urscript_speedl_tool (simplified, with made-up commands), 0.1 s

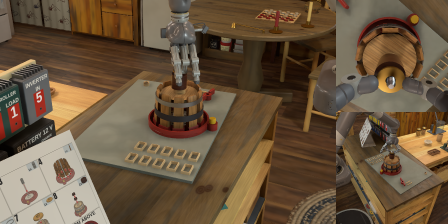R 44 582 1424, 2 100 -3, 25 -4 -97, 34, tips 0 -32 158, 30 100 173, 0 26 160, -30 101 174. Base. Camera 806, 0 46 89, 100 -1 0

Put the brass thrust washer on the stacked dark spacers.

speedl(in_tool([-0.002, -0.002, 0.013, 0.00, 0.00, 0.00]), a=5)
rq_move(223)
set_thumb([0.000, 0.000, 0.000])
set_index([0.000, 0.000, 0.000])
set_middle([0.000, 0.000, 0.000])
set_ring([0.000, 0.000, 0.000])
set_base([0.000, 0.000, 0.00])
